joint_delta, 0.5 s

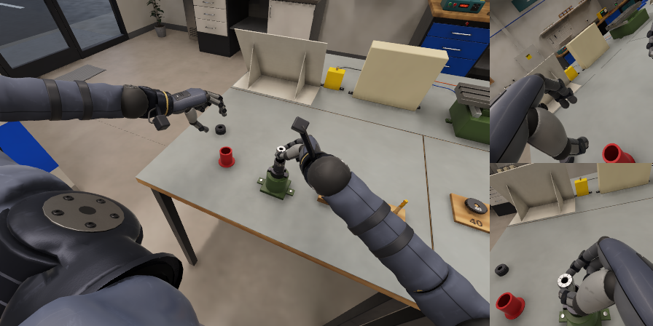R joints 55 -1 -70 92 15 -62 105, 523 244 1029, 6 76 -65, 100 -7 1, 10, tips 15 30 124, 16 64 126, 7 45 63, -10 43 56, -22 42 51. L joints 45 108 -67 114 10 8 82, 474 455 1063, 47 -17 -87, -84 22 -50, 53, tips 15 -13 124, 24 -80 125, 6 -81 126, -10 -40 66, -21 -39 59. Torso joints 741. Base. Camera 113 50 1453, 53 43 -73, 62 -78 0

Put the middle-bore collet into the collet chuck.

R464509492486463546508490t502514496i502484495m500500500r500499500l500500500 L501500500500500500500500t500500500i500500500m500500500r500500500l500500499 B500500500
